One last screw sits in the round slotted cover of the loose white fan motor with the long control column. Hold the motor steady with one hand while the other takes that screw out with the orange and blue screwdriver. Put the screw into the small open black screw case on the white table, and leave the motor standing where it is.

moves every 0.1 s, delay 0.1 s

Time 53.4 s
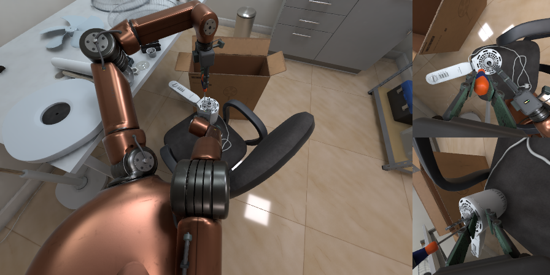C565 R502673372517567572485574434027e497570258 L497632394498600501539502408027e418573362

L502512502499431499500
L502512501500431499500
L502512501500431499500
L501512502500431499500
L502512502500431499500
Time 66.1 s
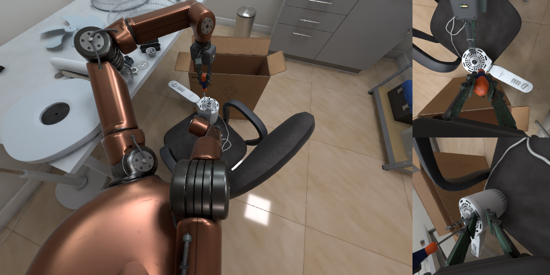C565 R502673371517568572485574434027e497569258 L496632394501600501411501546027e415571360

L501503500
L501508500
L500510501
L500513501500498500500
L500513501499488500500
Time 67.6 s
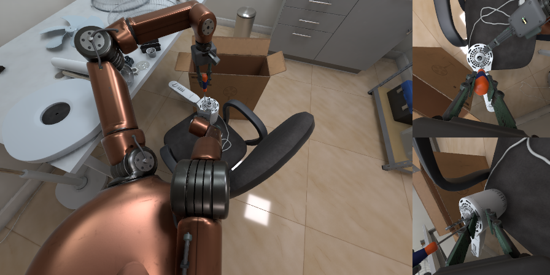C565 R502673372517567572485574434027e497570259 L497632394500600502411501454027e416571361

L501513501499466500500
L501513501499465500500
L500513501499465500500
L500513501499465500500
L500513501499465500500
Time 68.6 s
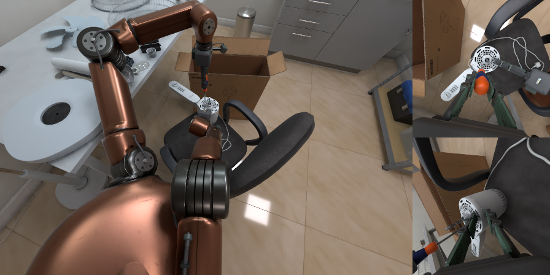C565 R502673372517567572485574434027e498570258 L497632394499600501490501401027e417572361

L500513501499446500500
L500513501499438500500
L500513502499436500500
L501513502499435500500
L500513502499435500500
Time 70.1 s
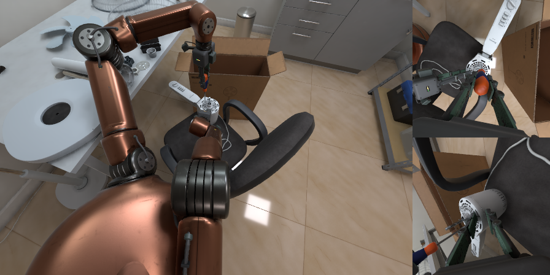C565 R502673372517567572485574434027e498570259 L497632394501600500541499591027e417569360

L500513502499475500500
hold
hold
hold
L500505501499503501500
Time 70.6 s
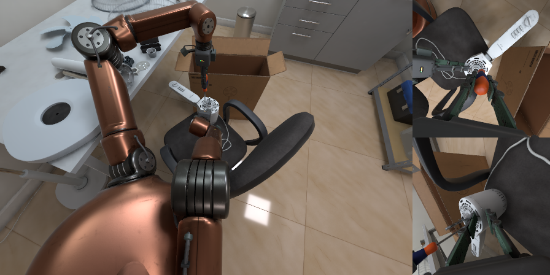C565 R502673372517567572485574434027e498570259 L497632394501600500514499599027e417568359

L500498501499509501500
L500496501499518501500
L500496501500528500500
R499512498 L500498501500543500500
L500501501500555500500
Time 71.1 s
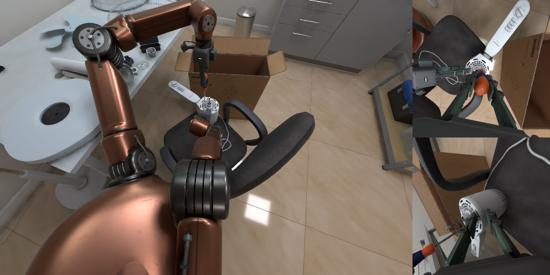C565 R502673372517567572485574434027e497569258 L497630394501600500539500592027e417569359

L500501501500562501500
L501501500500565501500
L501501500500566500500
L501501500500566500500e500507503
L500501501500566500500
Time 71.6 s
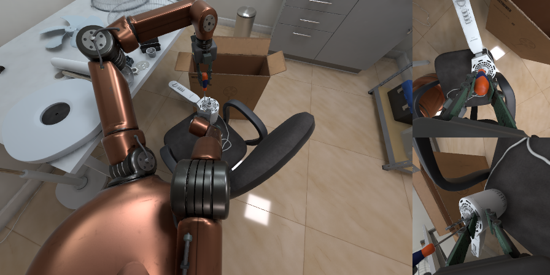C565 R502673371517567572485574434027e497569258 L496630394499600499600501508027e417571360

L501501500500566500500
L500501500500565501500
L500501500500565501500
L500501500500566500500
L500501501500566500500
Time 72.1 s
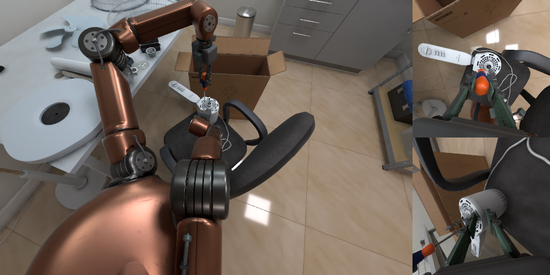C565 R502673371517567572485574434027e497569258 L496630393498600500566501425027e417572361

L500501501500566500500
L501500500500565500500
L501501500500566500500
L500500500500566500500
L500501501500566500500
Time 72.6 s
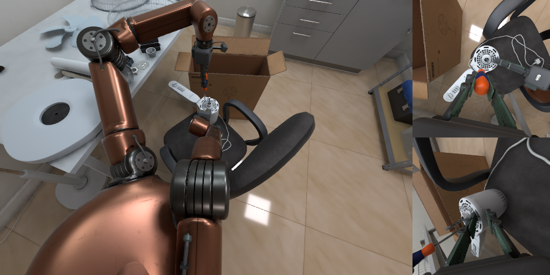C565 R502673371517567572485574434027e497569258 L496630393499600501459501409027e417571360

L500500501500565500500
L501501501500565501500
L501500500500566501500
L501501500500566500500
L500501501500564500500
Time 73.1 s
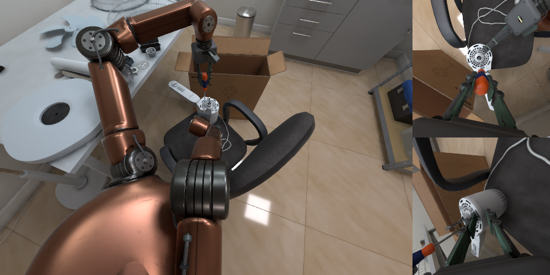C565 R502673371517567572485574434027e497569258 L497630393500600501402500479027e417571360

L500502501500554500500
L500502500500541500500
L500503500500524500500
L500504500
R499511498 L500508501
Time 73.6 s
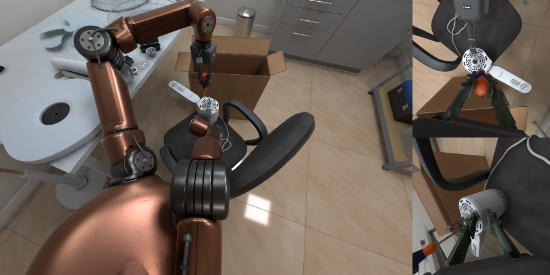C565 R502673371517567572485574434027e497569258 L496631394501600501411501545027e416571360

L500512501500498501500
R499512498 L500512501500488500500e500504502
L501513501500475501500
L501513501500458500500
L501513501499444500500
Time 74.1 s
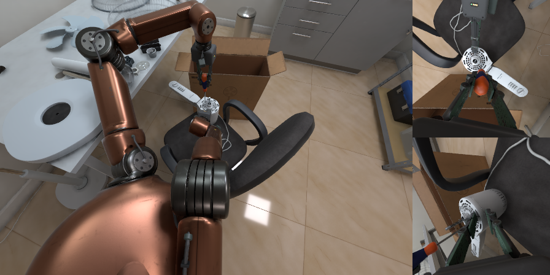C565 R502673372517567572485574434027e498570259 L497632394501600501402500521027e417572361

R499513498 L500513501499435500500
L500513501499432500500
L500513501499431500500
L500513501499431500500
L500513501499431500500
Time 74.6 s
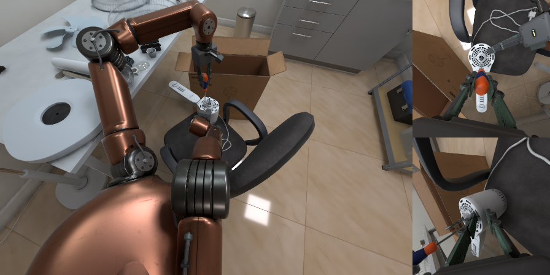C565 R502673372517567572485574434027e498570259 L497632394500600502431501428027e417572361

L500513501499431500500
L500513501499431500500
L500513501499431500500
L500513501499431500500
L500513501499431500500e500502501
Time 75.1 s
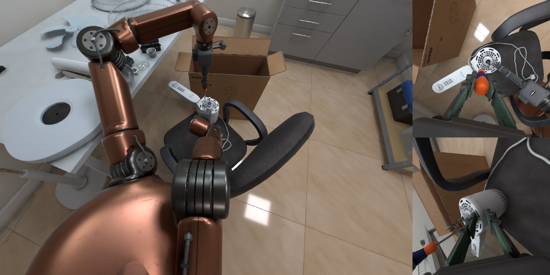C565 R502673372517567572485574434027e498570259 L497632394499600501529501404027e417571361

L500513502499431500500
L500513502499431500500
L500513501499431500500
L501513501499431500500
L501513501499431500500
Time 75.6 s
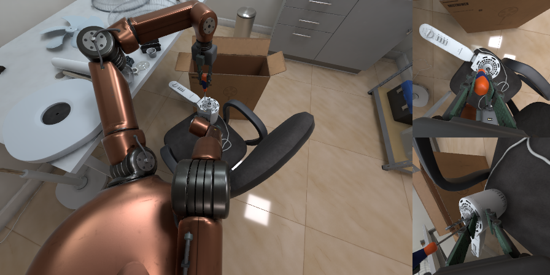C565 R502673372517567572485574434027e498570259 L497632394500600500595501468027e417571361

L500513502499431500500
L500513502499431500500
L500513501499431500500e499499499
L501513501499431500500
L501513501499432500500
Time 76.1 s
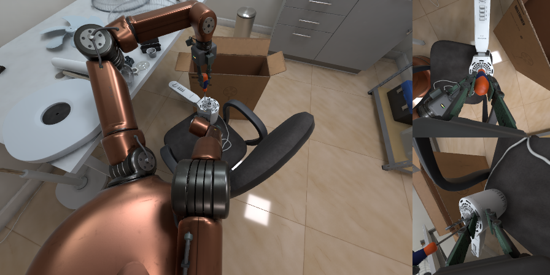C565 R502673372517567572485574434027e498570259 L497631394500600500575500566027e417570360

L500513502499442500500
L500513502499455500500
L500513502499473500500
hold
hold
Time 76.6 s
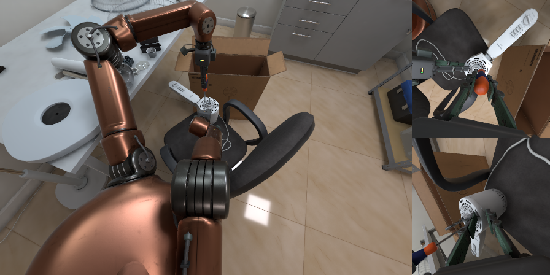C565 R502673372517567572485574434027e498570259 L497631394501600500514500599027e417568359

hold
L500505501499503501500
L500498501500509501500
L500496501500519501500
L500496501500528500500
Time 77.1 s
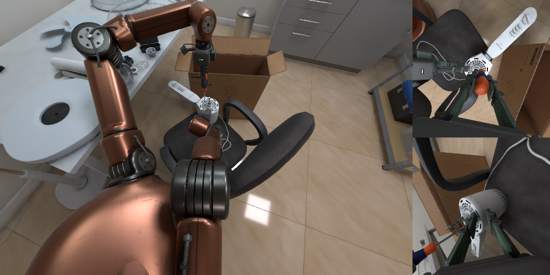C565 R502673371516567572485574434027e497569258 L496630394500600500524500597027e417568359

R499512498 L501498500500542500500
L501501500500554500500
L500501500500563501500
L500501500500565501500
L500501501500566501500
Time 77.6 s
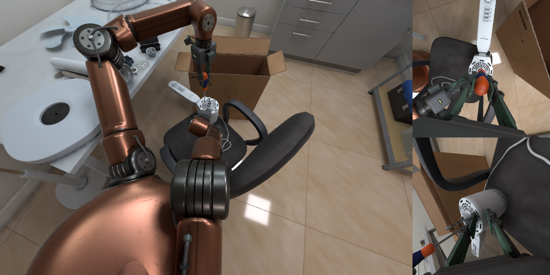C565 R502673371517567572485574434027e497569258 L496630394500600499588500548027e417570360

L501501501500566500500
L501501501500566500500
L500501500500565500500
L500501500500565501500
L500501500500566501500
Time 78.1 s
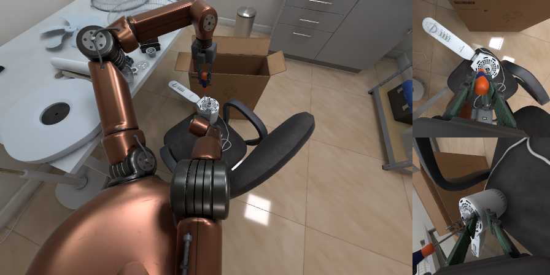C565 R502673371517567572485574434027e497569258 L496630394499600500591501458027e417571360

L501500501500566500500e500504502
L500501500500566500500
L500501500500566500500
L500501500500566500500
L501501501500565500500
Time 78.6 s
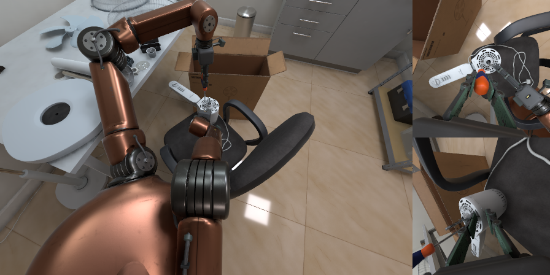C565 R502673372517567572485574434027e497569258 L497630394499600501510501400027e417572361

L501500501500565500500
L500501500500565501500
L500500500500566501500
L500501500500566501500
L501500501500566500500
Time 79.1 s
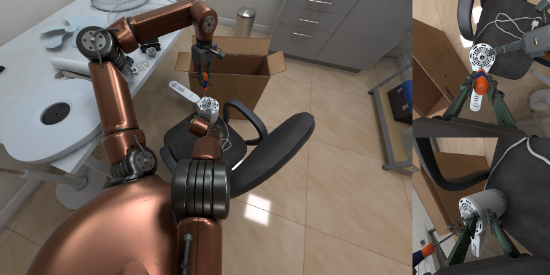C565 R502673372517567572485574434027e497569258 L497630394499600501419500441027e417571360

L501501501500566500500
L500501501500564500500e499503501
L500502500500554500500
L500502500500541500500
L500503500500524501500
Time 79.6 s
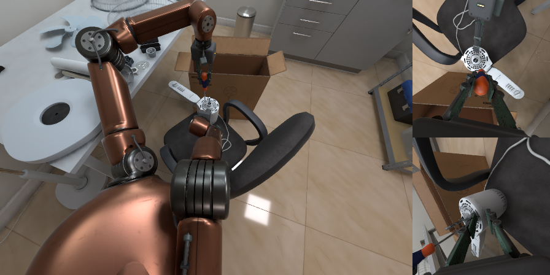C565 R502673371517567572485574434027e497569258 L497630394501600501407500537027e416572360

R499511498 L500504501
L501508500
L501511501500498500500
R499512498 L501512500500488500500
L501513501500475500500
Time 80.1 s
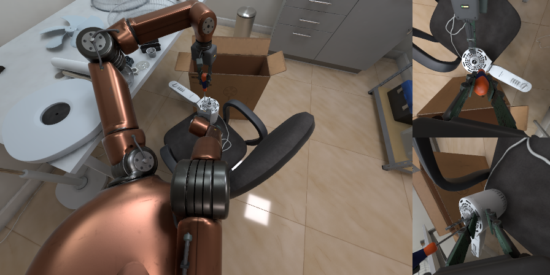C565 R502673372517568572485574434027e497570258 L497631394500600501409500542027e416572361

L500513501499458500500
L500513501499444499500
R499513498 L500513501499435499500
L500513501499432500500
L501513501499431500500
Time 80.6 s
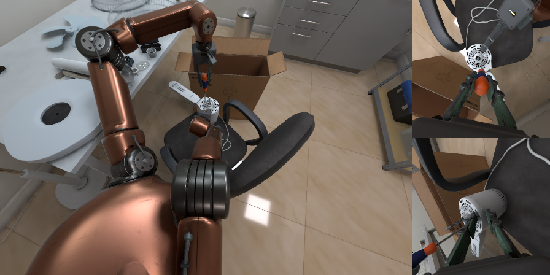C565 R502673372517567572485574434027e498570259 L497631394500600502404501472027e416572361

L501513501499431500500
L500513501499431500500
L500513502499431500500
L500513502499431500500
L500513501500431500500e500502501
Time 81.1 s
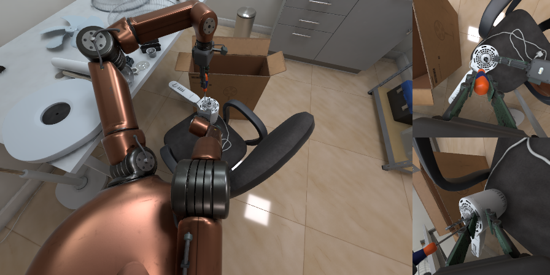C565 R502673372516567572485574434027e498570259 L497631394499600501477501403027e417571361

L500513501500431500500
L500513501500431500500
L500513502499430500500
L500513502499430500500
L500513502499431500500
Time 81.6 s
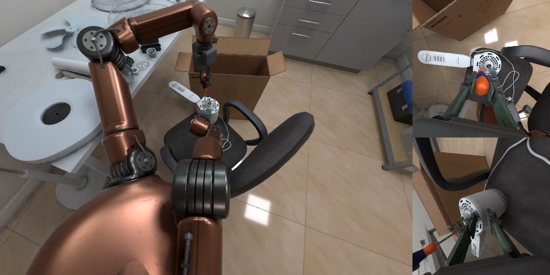C565 R502673372516567572485574434027e498570259 L497631394499600500580501440027e417571361

L500513502499431500500
L500513501499431500500
L501513501499431501500e500501500
L501513501499431501500e500501500
L501513501499431501500e500501500
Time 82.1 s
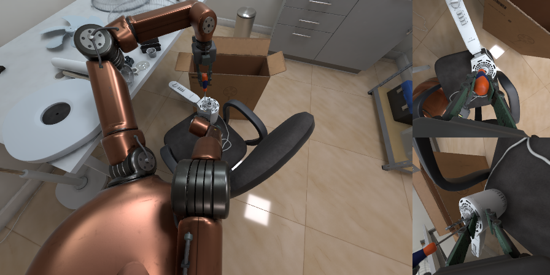C565 R502673372516567572485574434027e498570259 L497631394500600500595500530027e417570360

L500513502499431500500e499497498
L500513501499433500500e499497498
L500513501499443500500
L500513501499456500500
L500513501499473500500
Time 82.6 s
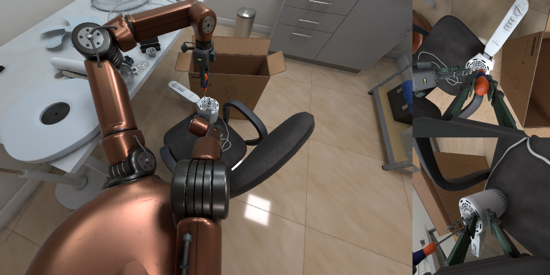C565 R502673372516567572485574434027e497570258 L497631394501600501524499597027e417568359

hold
hold
hold
L500505502499503501500
L500497502499509501500
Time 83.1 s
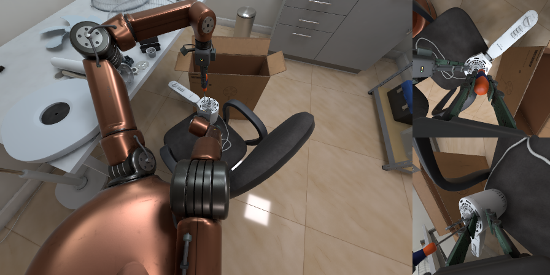C565 R502673372516567572485574434027e497570258 L497631394501600501515499599027e417568359

L500496501499518501500
L500496500500528500500
R499512498 L501498500500542500500
L501500501500555500500
L500501501500562501500
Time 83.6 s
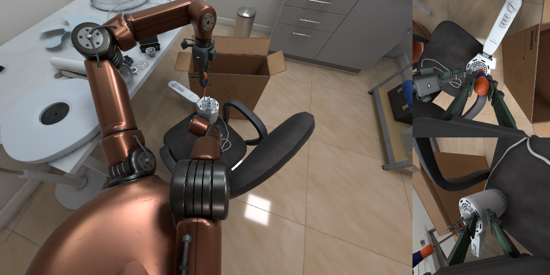C565 R502673371516568572485574434027e497569258 L496629394500600500554500584027e417568359

L500501500500565501500
L500501500500566501500
L501501500500566500500
L500501500500566500500
L500501500500565500500
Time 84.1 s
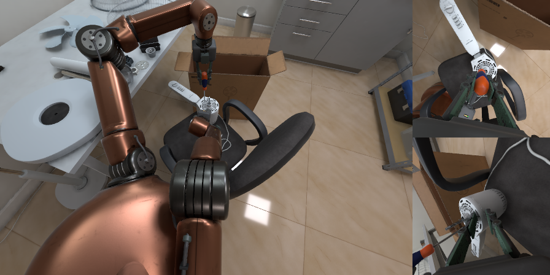C565 R502673371517568572485574434027e497569258 L496629393499600500600501498027e417570360

L500501501500565500500
L500501501500565501500
L500501501500566501500
L501501500500566500500
L501501500500566500500
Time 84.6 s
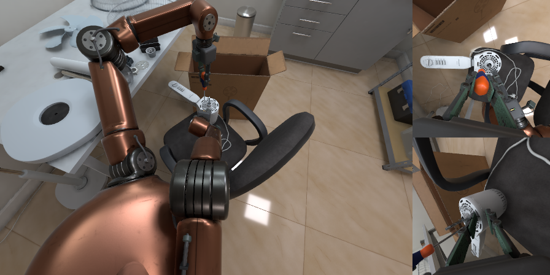C565 R502673371517568572485574434027e497569258 L496629394499600500549501413027e417571360

L500501500500566500500e498502501
L500501501500566501500
L500501500500566501500
L500501501500565501500
L500501500500565500500
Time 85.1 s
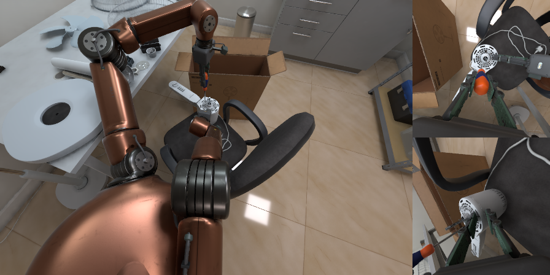C565 R502673372516568572485574434027e497570258 L497630394499600501441501419027e417572361

L500500501500565500500
L501500500500566500500
L501500501500566500500
L501501500500564501500
L500502501500554501500
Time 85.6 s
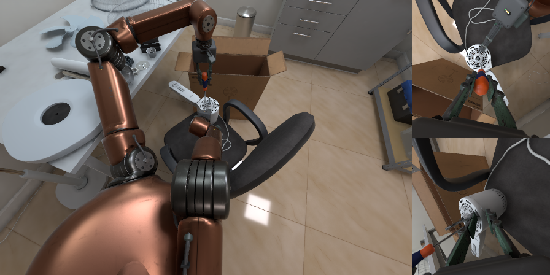C565 R502673372517568572485574434027e497570258 L497630394501600501400501499027e416571360

L500503500500541501500
L500503501500524500500
L501504500
L500508500500503500500
L500511500500499500500
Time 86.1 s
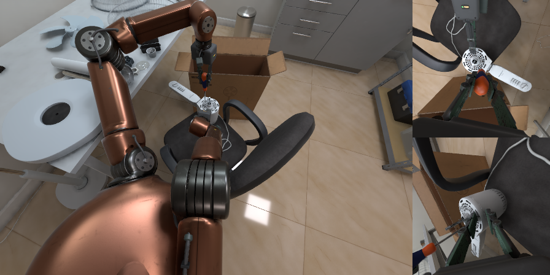C565 R502673372517568572485574434027e497570258 L497631394501600501411500545027e416571360

L500512501500488500500
L500513501499475500500
L501513501499457500500
L500513501499444500500
L501513501499435500500e502504502
